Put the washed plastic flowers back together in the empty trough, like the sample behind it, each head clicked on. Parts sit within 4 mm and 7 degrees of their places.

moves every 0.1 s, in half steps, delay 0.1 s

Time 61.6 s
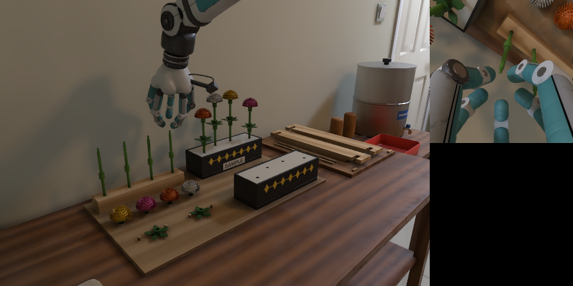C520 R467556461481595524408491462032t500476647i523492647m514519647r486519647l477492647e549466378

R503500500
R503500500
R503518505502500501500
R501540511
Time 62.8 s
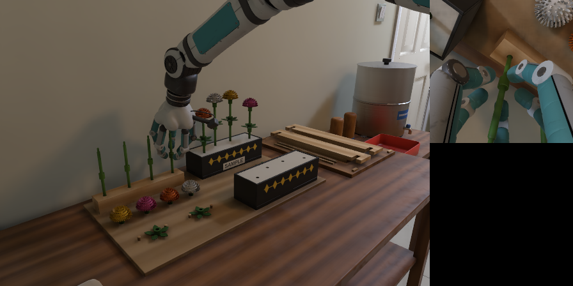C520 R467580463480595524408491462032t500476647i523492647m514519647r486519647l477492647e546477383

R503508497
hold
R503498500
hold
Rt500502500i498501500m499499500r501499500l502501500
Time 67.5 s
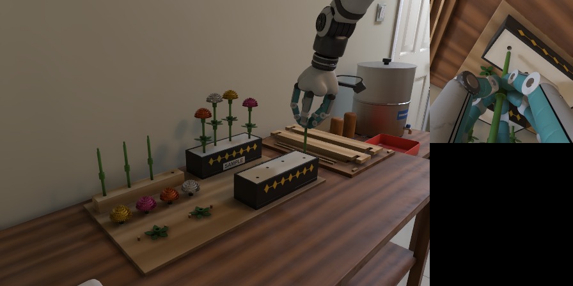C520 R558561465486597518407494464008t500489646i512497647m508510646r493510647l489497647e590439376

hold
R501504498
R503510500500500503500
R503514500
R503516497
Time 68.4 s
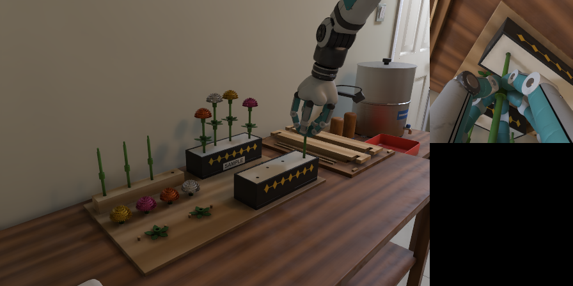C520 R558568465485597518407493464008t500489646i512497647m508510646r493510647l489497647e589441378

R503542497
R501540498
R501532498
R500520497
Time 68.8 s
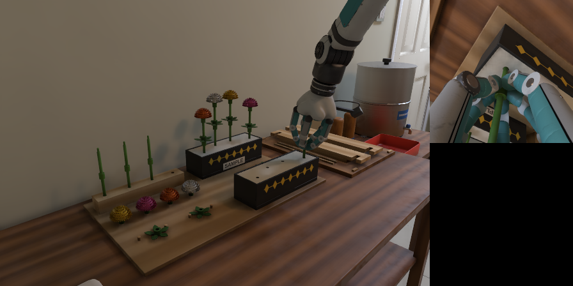C520 R558578465485597518407493464008t500489646i512497647m508510646r493510647l489497647e588445383

R500508497
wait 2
R501498498t500508496i487504493m493490494r507490494l512503493
Rt500501500i499500500m500499500r500499500l501500500
Rt500499500i501500500m500501500r500501500l499500500
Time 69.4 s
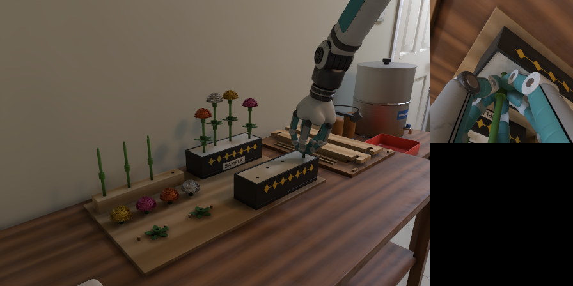C520 R558580465485597518407493464008t500488647i512496647m508510646r493510647l489497647e587447384

R501498498m500500499r500500499
Rt500500499i500500499m500500499r500500499l500500499
Rt500499499i501500499m501500499r500500499l499500499
Rt500495499i504498499m503504499r497504499l495498499
Rt500491499i508497499m505508499r494507499l491497499
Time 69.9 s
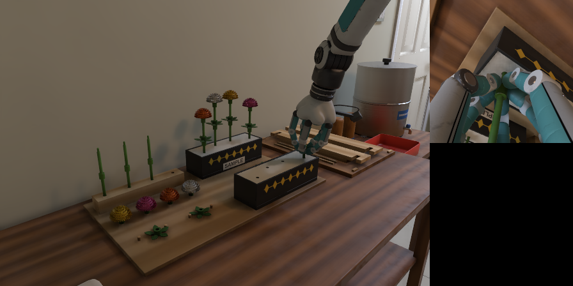C520 R558580465485597518407493464013t500486646i515496647m509512646r492512647l486496647e587447384

Rt500490500i510496499m506509500r494508500l490496500
Ri506498500m504505501
Rt500497501l497499501
R501490498l499500500
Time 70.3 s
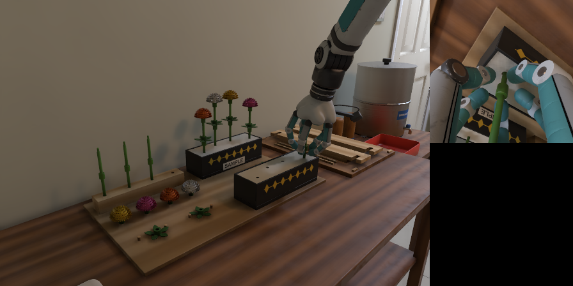C520 R558580465485597518407493464033t500476646i523493646m515520646r486519646l477492647e587447384

R501464498m499500500
R501436498
R501422496
R498418496
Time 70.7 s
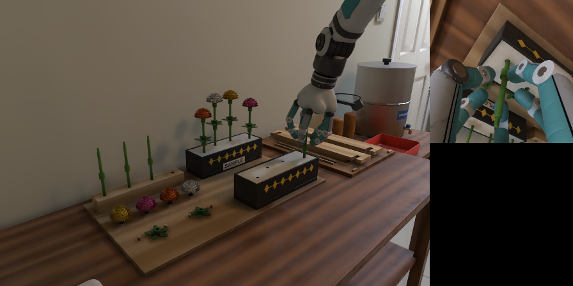C520 R558570465485597519407493464033t500475647i523493646m514520646r485520647l477493646e589443381

R487418497
R467424496502500501500
R437440491
R411456490
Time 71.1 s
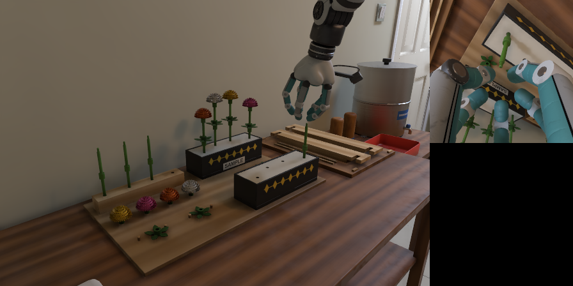C520 R553553465485597520407493464033t500475647i523492646m514520646r485520647l477493646e590437372

R398474490502500501500
R395488487
R394496486503500503500
R395500487
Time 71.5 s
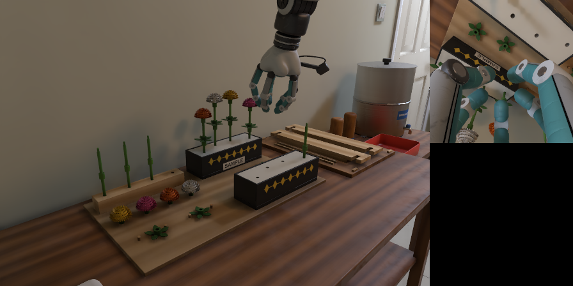C520 R530549462485597520407493464033t500475647i523493646m514520646r485520647l477493646e582437370

R395504487
R395506487502498504500
R395508487
R398510487503500503500
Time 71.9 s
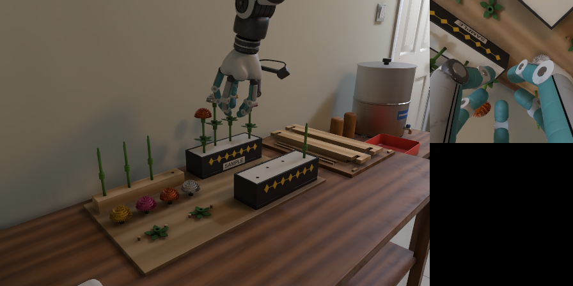C520 R506550459483596521407492463033t500475647i523493646m514520646r485520647l477493646e572442372

R397512489503500503500
R395512487
R395514487502500504500
R395514487
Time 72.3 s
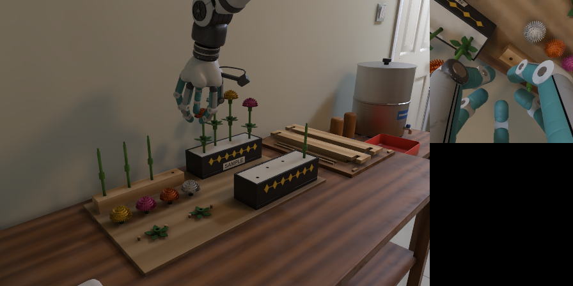C520 R482553456482596523407491463033t500475647i523493646m514520646r485520647l477493646e560451374

R398514487503500503500
R404514489
R421512491
R444508495
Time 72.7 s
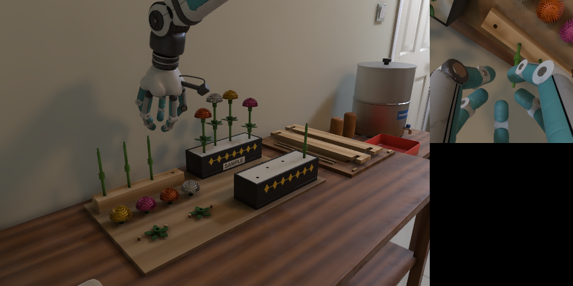C520 R460557453481595524407491463033t500475647i523493646m514520646r485520647l477493646e547464375

R473502495
hold
hold
hold
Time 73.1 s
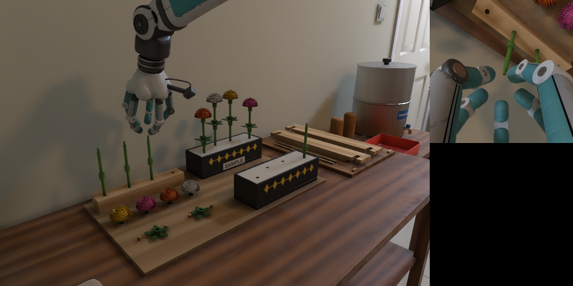C520 R454558452481595524407491463033t500475647i523493646m514520646r485520647l477493646e543470375

hold
R502500501
hold
R504498501
hold
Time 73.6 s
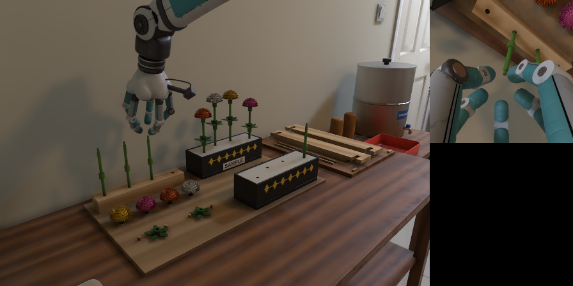C520 R454558453481595524408491463033t500475647i523493646m514520646r485520647l477493646e543471375

hold
hold
R503526500
R503556500
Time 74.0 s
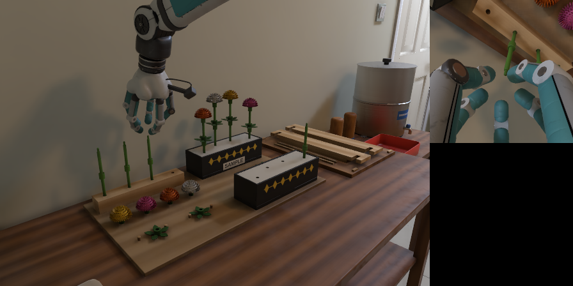C520 R454558453480595524408490463033t500475647i523493646m514520646r485520647l477493646e543471375

R503568500
R501568498
R501564498
R503556500502498501500
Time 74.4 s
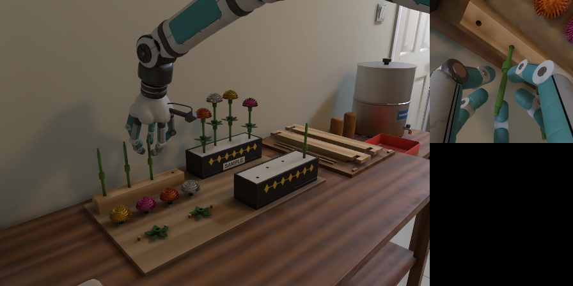C520 R454574453481595524408491463033t500475647i523493646m514520646r485520647l477493646e541477377

R503540500
R503524500
R503510500
hold
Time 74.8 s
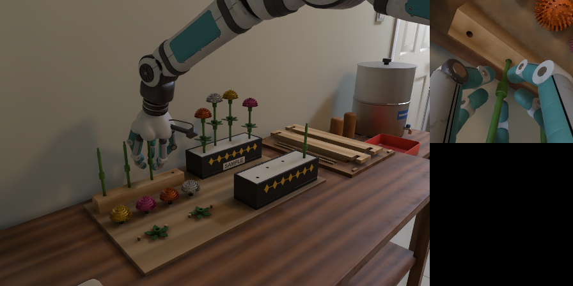C520 R454582453480595524408490462033t500475647i523493646m514520646r485520647l477493646e540481378

hold
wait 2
Rt500504500i497501500m499498500r502497500l503501500
Rt500506500i496501500m498496500r503496500l504501500
Ri495501500r503496500l504501500
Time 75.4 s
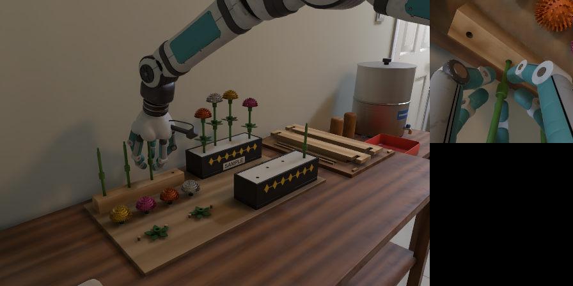C520 R455582453480595525408490462030t500477647i522493647m514519646r486519647l478493647e540481378

Rt500506500i495501500m497496500r503496500l505501500
Rt500506500i495502500m497496500r503496500l505501500
Rt500506500i495502500m497496500r503496500l505502500
Rt500506500i495502500m497496500r503495500l505502500
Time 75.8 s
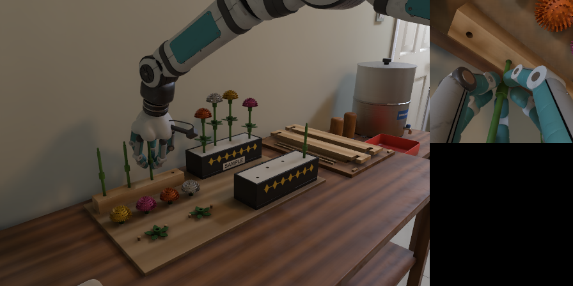C520 R455582453480595525408490462018t500485647i517494647m511514647r490514647l483494647e540481378

Rt500506500i495502500m497496500r503495500l505502500
Ri495502500m497496500r504495500l505502500
Rt500500499i499500500m500500499r501499499l506502500
Rt500506497i494502497m497495497r504494496l505501497
